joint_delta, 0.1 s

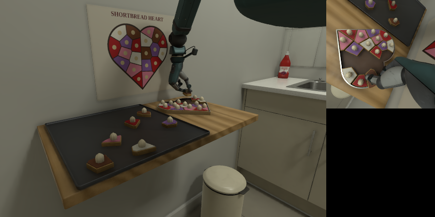R joints 26 72 68 40 -99, 569 -283 54, -17 -58 -80, 23 77 -60, 0, tips 48 37 121, 20 43 118, 5 40 64. Torso joints 841. Base. Camera 26 406 234, 68 -68 -30, -71 -71 -1

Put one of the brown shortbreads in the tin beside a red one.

R499508498494469500t497502500i500499500m500500500 B500500500
